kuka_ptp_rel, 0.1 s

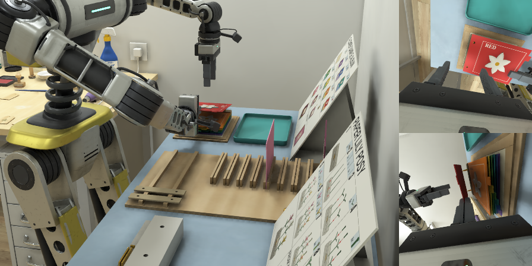R joints 58 -12 -120 76 70 16 -97, 207 309 73, -19 97 -17, 4 -17 -99, 0. L joints 93 124 -108 131 -102 80 -159, 182 458 126, -1 0 -100, 21 -98 -1, 70. Torso joints 459. Base. Camera 853 -1041 585, -40 84 -36, 91 42 -1

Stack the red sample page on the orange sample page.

R: PTP_REL {A1 -0.15, A2 -0.22, A3 -0.42, A4 -0.54, A5 -0.32, A6 0.45, A7 0.41}
